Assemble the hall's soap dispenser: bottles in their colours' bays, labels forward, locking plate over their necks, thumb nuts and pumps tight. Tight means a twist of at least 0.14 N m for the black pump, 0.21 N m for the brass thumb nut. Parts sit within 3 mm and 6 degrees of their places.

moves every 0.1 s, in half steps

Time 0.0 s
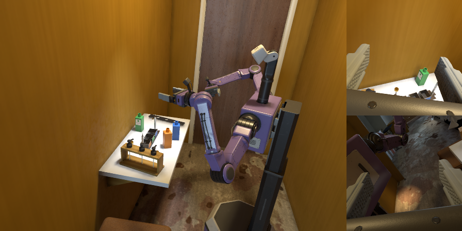C526 R575648633483507402408535518094e663616688 L496607526425507566566496575094e564677462

hold
R500496500 L500494500
R500484500e500484500 L500482500e500484500
R500466500e500466500 L500466500e500466500
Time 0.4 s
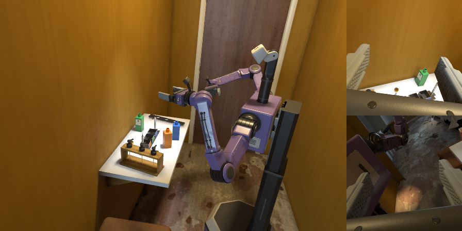C526 R574646633483507402408535518094e663615688 L496605526425507566566496575094e564676462

R500448500e502452500 L502450500e500450500
R502442500e502448500 L502442500e498442498
R502442500e502448500 L502442500e498442498
R500446500e502448500 L500446500e498446498
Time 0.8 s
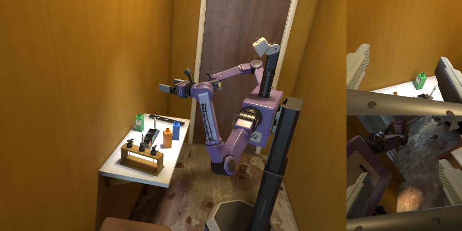C526 R575636633483507402408535518094e663606688 L496594526425507566566496575094e563666462

R500452500e500452500 L500452500e500452500
R500452500e500452500 L500452500e500452500
R500454500e500452500 L500454500e500454500
R500456500e498454500 L500454500e500456502
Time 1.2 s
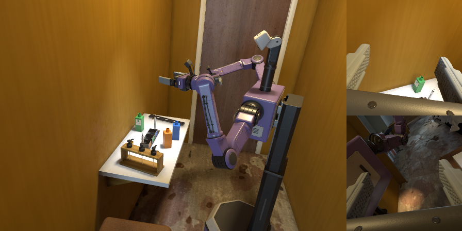C526 R575627633483507402408535518094e663597688 L496585526425507566566496575094e563657462

R500464500e496456501 L500464500e505464503
Re496470501 L500480500e505480503
hold
hold
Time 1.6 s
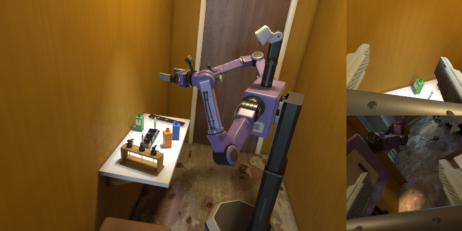C526 R575624633483507402408535518094e663591688 L496582526425507566566496575094e564653462

hold
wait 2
R500498500
R496496499498502502500
R487492499495508503500
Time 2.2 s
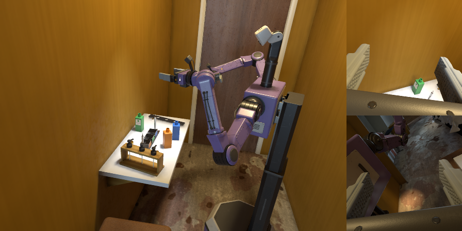C526 R574623633483507402408535518094e663591688 L496582526425507566566496575094e564653462

R479488499491514506500e508516508
R469484499490520508500e511524512
R459478501489526513500e513530513
R450474507487534513500e513534513
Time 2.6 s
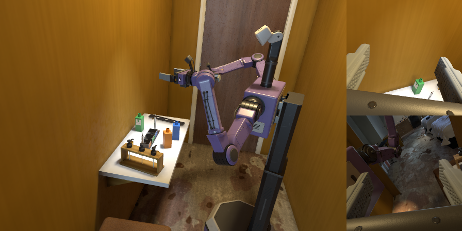C526 R569621632472500404409531527094e664595690 L496582526425507566566496575094e564653462

R444472515485540514500e522540516
R440472526485548514500e526544515
R439474540487554513500e534548515
R441480556490560510500e536552513
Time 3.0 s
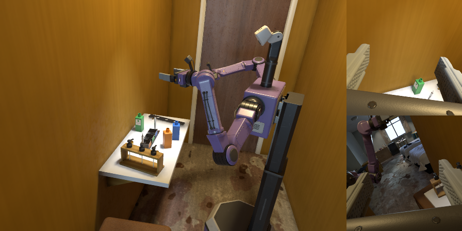C526 R558616636447488416417527549094e668602693 L496582526425507566566496575094e564653462

R446488570493562506500e541554511
R453498584498566498500e544554506
R464508596502568491500e554552502
R479522605507568484500e557550497
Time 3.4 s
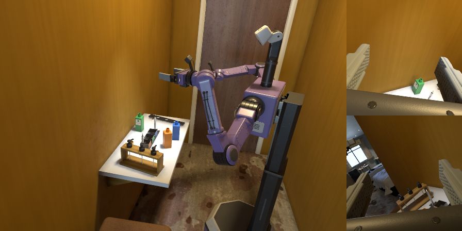C526 R549614650418486444443528577094e676612694 L496582526425507566566496575094e564653462

R496536612510566479500
R513548614514562472500
R531560610517558465500
R546566604517552459500
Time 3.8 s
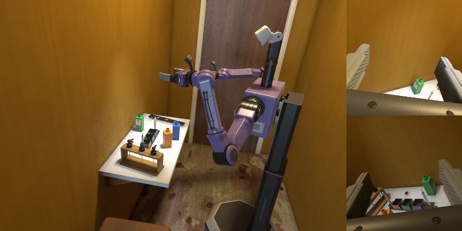C526 R550623671402504480482526595094e687619692 L496582526425507566566496575094e564653462

R560570595517546455500
R570570583514540454500
R577570569514534454500e549524479
R581566558512528454500e546510475 Le502500500
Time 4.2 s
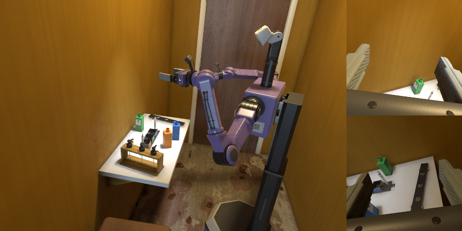C526 R562635687405531508514517598094e697624688 L496582526425507566566496575094e564653462

R582558547511522457500e542504478
R582556537509520457500e538498479
R574546528508516461500e531496481
R559532517506512470500e521496485 Le502500500
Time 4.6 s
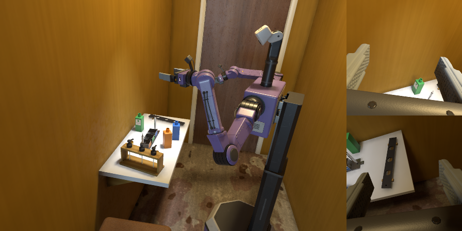C526 R576645694418553522529505596094e705625684 L496582526425507566566496575094e564653462

R544524513503508477500e517498492
R528516508501504485500e511500495
R515508505500502492500e504500499
Re502498500
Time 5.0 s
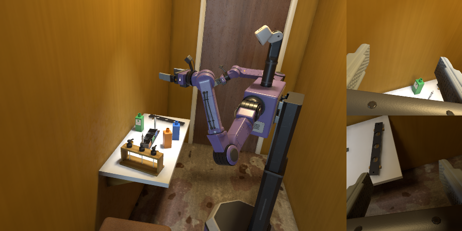C526 R582649696425561526532500595094e707624683 L496582526425507566566496575094e564653462

hold
hold
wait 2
L500496498
L503490493502500502500
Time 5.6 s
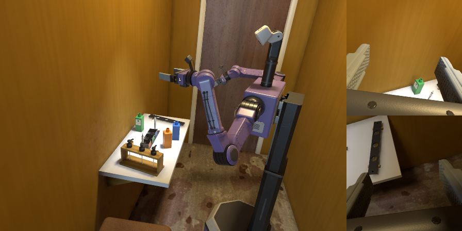C526 R583649696426562526533500594094e707624683 L496582526425507566566496575094e564652462

L507480484507502503500e492506508
L511470475511502504500e489510513
L513460466513504505500e485510516
L517452459516506509500e484510518
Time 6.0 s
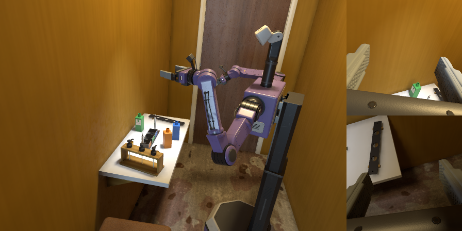C526 R583649696426562526533500594094e707624683 L498577522426502567567493574094e562654464

L524444452521508510500e480510521
L530436444523510513500e475510526
L539432436528512514500e470508531
L545430428529516518500e465506537
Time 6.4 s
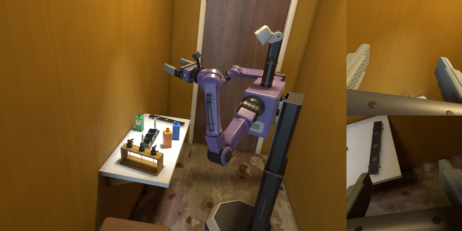C526 R583649696426562526533500594094e707624683 L503566512431486571572488568094e558655468

L554432420531518520500e460504542
L559436415532520526500e456502551
L560448413531520530500e450502562
L557462417531520536500e447502575
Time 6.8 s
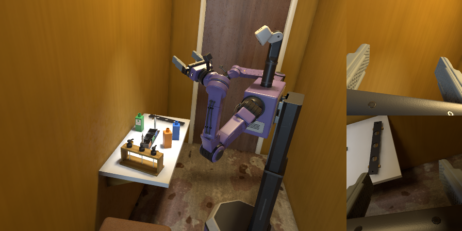C526 R583649696425561526533500594094e707624683 L514554497444462573582488556094e550656477

L550478423530518542500e441498593
L545488435529518547500e438488608
L542494448530518551500e438472618
L540492460529518555500e442454624
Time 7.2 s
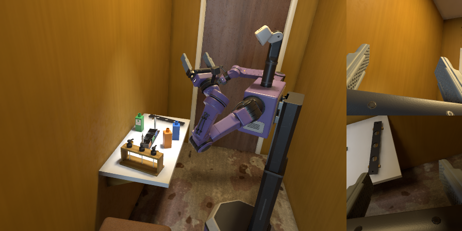C526 R582649696426561526533500594094e707624683 L523551484467436569589503545094e539654495

L541490472529518557500e448436626
L546484486530518561500e457416627
L550478495529520563500e469400626
R500500500 L555474500529520565500e483386615
